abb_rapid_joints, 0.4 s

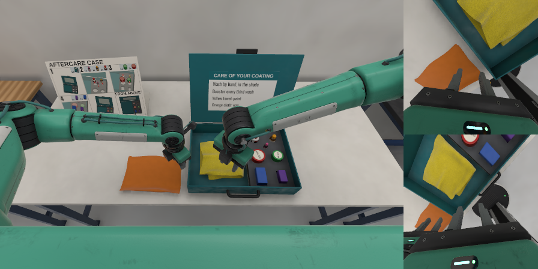R joints 92 30 -116 124 -104 69 -41, 413 -91 217, 1 -1 -100, -67 -74 0, 38. L joints 69 31 -102 108 65 -74 32, 471 88 122, 0 -1 -100, -77 -64 0, 41. Torso joints 807. Base. Head 0 54. Camera 129 0 787, 58 0 -82, 0 -100 0
T_ROB_R: MoveAbsJ [91.6,29.6,-116.2,124.0,-104.4,68.8,-40.8], vmax, fine, tool0;
T_ROB_R: g_MoveTo 37.7;
T_ROB_L: MoveAbsJ [69.0,31.0,-101.8,107.8,64.7,-74.4,32.0], vmax, fine, tool0;
T_ROB_L: g_MoveTo 40.8;
Set_torso [806.9];
Set_base [0.0,0.0,0.0];
Set_head [-0.1,54.5];

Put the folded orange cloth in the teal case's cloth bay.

T_ROB_R: MoveAbsJ [84.2,17.7,-114.6,114.7,-107.6,69.1,-18.0], vmax, fine, tool0;
T_ROB_R: g_MoveTo 41.7;
T_ROB_L: MoveAbsJ [71.2,44.6,-106.2,116.1,63.2,-70.3,10.4], vmax, fine, tool0;
T_ROB_L: g_MoveTo 43.8;
Set_torso [805.8];
